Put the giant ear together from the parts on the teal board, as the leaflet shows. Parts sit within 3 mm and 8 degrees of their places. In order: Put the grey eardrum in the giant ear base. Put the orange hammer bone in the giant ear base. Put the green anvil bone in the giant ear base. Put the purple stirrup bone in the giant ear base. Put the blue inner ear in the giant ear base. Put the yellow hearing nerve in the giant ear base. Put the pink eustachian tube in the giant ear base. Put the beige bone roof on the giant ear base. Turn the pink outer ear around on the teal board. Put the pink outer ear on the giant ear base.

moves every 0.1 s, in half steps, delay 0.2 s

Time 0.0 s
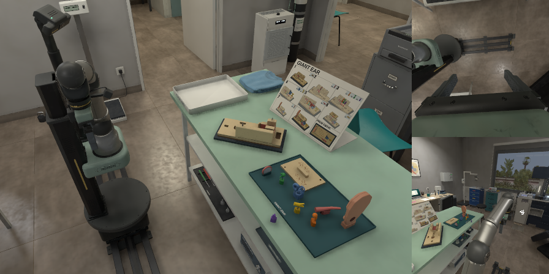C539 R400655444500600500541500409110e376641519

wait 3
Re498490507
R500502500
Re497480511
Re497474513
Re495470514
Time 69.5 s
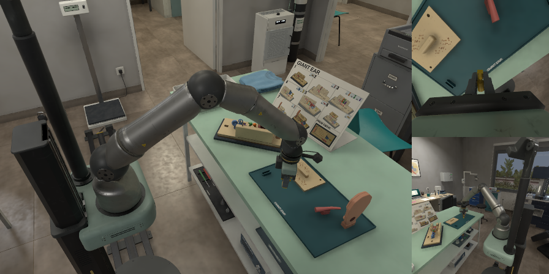C539 R566707439501600500477500403013e496594418

R419476589
R420480593500502502500
R428482597
R438484603500502500500
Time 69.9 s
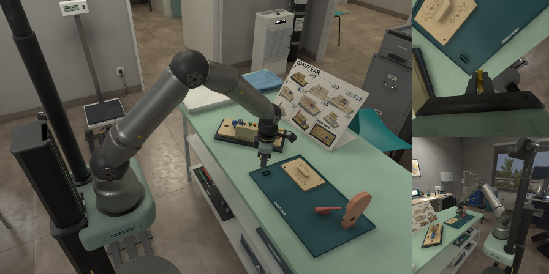C539 R546700461501600500475500403013e483583429

R447488608500504500500
R455490613500504502500
R466492616500504502500
R475496620
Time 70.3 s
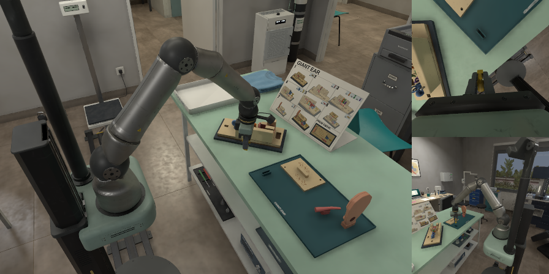C539 R533697485500600500472500404013e478582441

R481500620500502500500e505536561
R483502620e508542562
R483508620502504500500e503548569
R481514618e500554572
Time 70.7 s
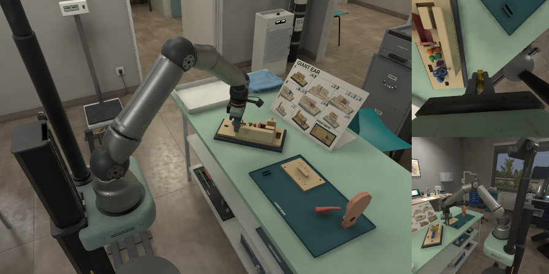C539 R528696508500600499471499404013e478587452

R475522612500502498500e497558571
R472532602500502498500
R474548577502502500500
R481560548
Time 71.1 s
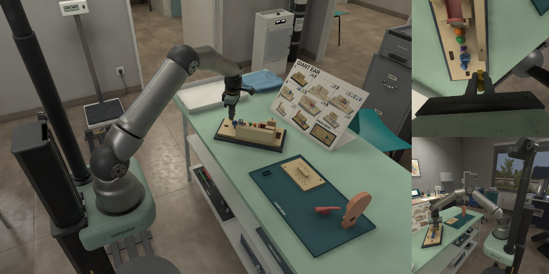C539 R523700537500600499468499405013e478603472

R491560523
R498554507
R501538498
R501522498
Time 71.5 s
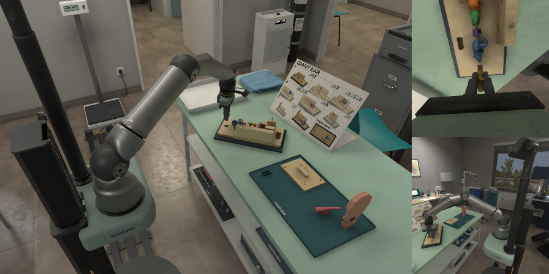C539 R520711547500600500468500405013e479611478

R500510500
hold
hold
hold
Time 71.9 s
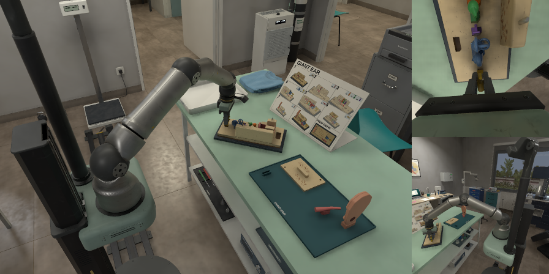C539 R520717547500600500468500405013e480614479

R500500500500502500500
R500504500
R500508500
R500508500
R500508500
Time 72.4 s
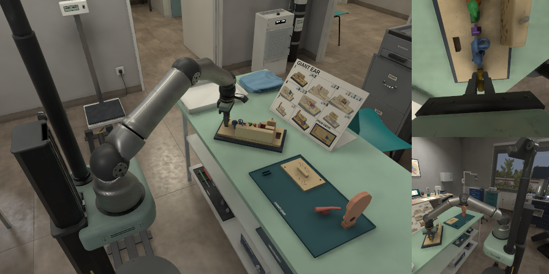C539 R520718547500600500467500406013e480614479

R500508500
R500508500
R498508500
R498510500
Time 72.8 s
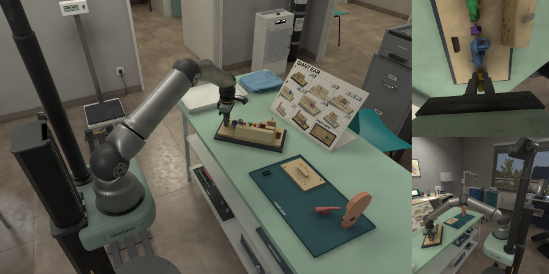C539 R520720547500600500467500406013e480615479

R500510500
R500506500
hold
hold
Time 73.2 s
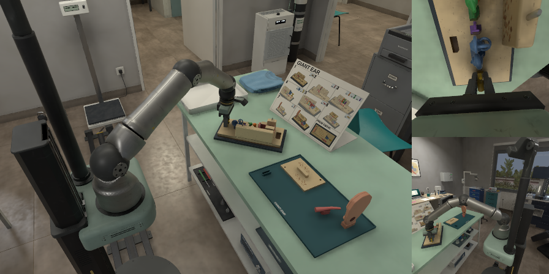C539 R520721547500600500467500406013e480616480

R500502500500500500510
hold
R500502500
hold
hold
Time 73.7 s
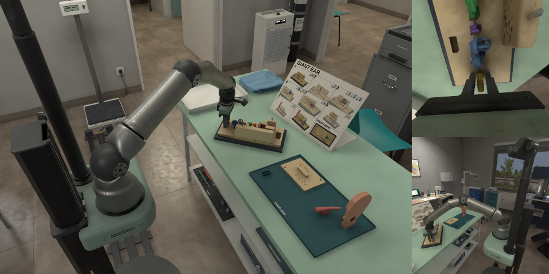C539 R520722547500600500467500406023e480616480

hold
R500486500
R500468500
R500442500
R503426495500500500517
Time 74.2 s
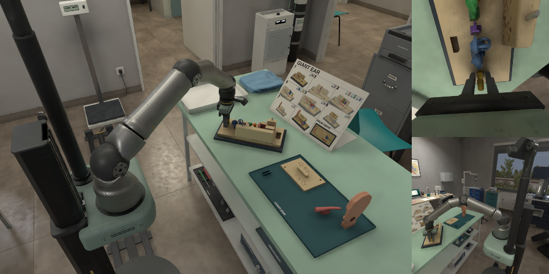C539 R520720547500600500467500406023e480616480

R516426475500498498500
R535436450498496499500
R552450423498492499500
R564466405499490496500e524458434
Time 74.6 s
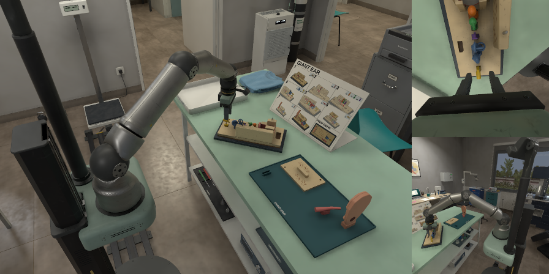C539 R523703541501600500468500405040e478604473

R573478397499490496500
R574486394499488496500
R572492395499488496500
R572496393499490496500
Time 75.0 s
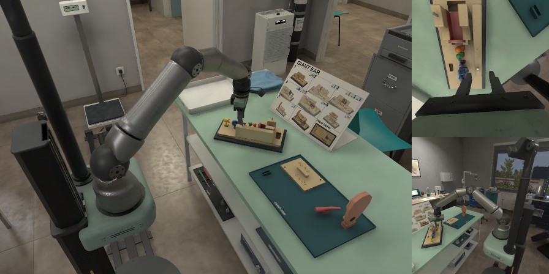C539 R539697518504600499476500403040e483596458

R574500392499490496500
R574502392499488496500
R572504393499488496500
R572508395499490496500
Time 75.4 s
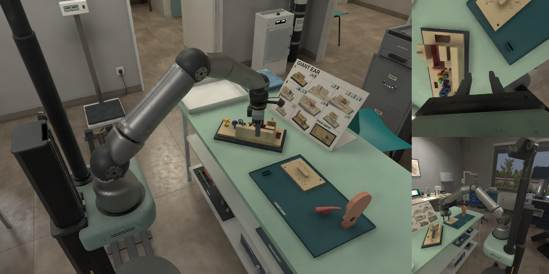C539 R554697494507600499485501401040e488594445

R572510395499490496500
R574512394499490494500e533516442
R574514394499490494500
R572516395499488496500
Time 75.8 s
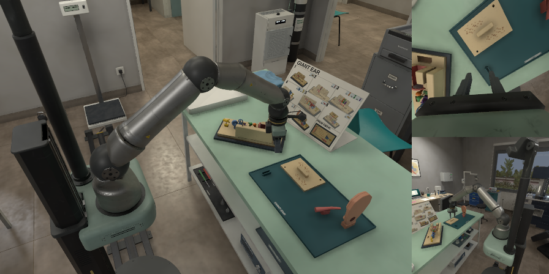C539 R570699470511599499493500400040e495596433

R572518395499488496500
R572522395501490496500
R571526397501490496500
R569528400500490494500
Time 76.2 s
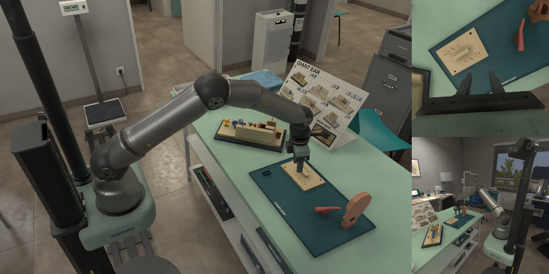C539 R586703446513599500502500400040e502603420

R562530410499490494500
R552532423499492496500
R542534440501494498500
R530532455501496498500
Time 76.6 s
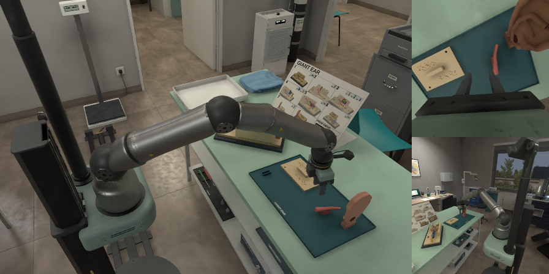C539 R598709428516599501509500400040e507612412

R518526475500498498500
R508518492
R501510498
hold
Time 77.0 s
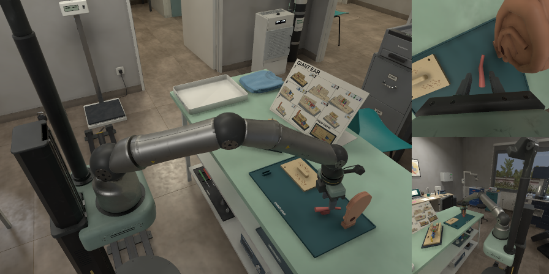C539 R604716419517599502512500401040e512622407

hold
hold
R500510500
R500522500
R500532498
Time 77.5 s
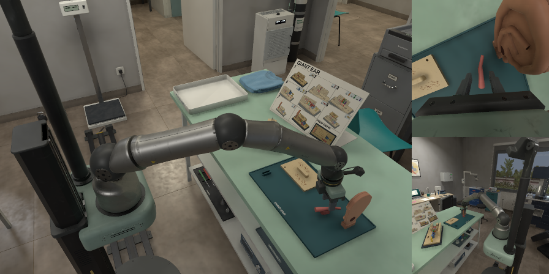C539 R604716419517598502511500401040e512622407

R500534498
R500528498
R500518500
R500508500
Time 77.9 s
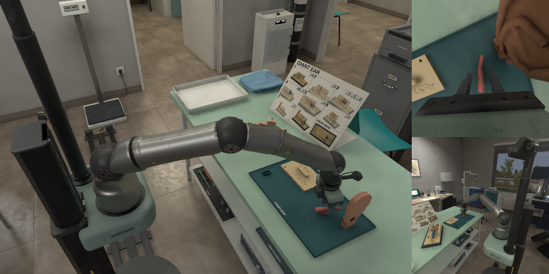C539 R604722419517599502511500401040e513626407

hold
hold
R498500500500500500460
hold
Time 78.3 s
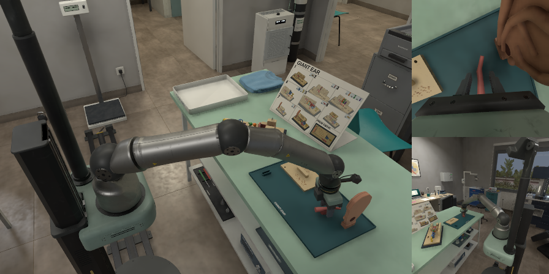C539 R604725419517598502511500401040e513627407

R500500500
hold
hold
hold
R500486500
